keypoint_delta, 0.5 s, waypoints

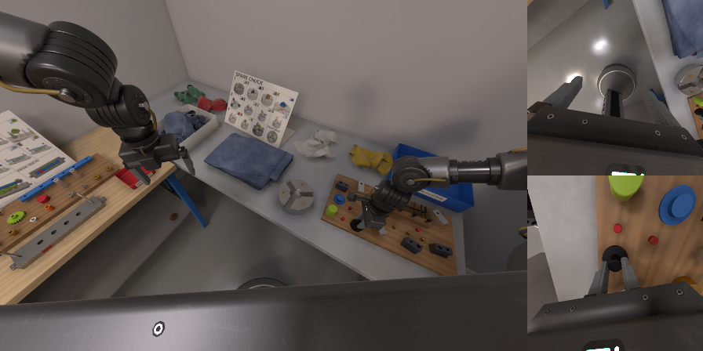R 377 656 264, 1 100 -1, 20 0 98, 23. L -261 390 292, 0 100 0, 96 0 27, 110. Base. Camera 711, 0 80 60, 100 0 0

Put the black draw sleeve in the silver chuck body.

R492466503506501525497501480 L500500500 B500500500
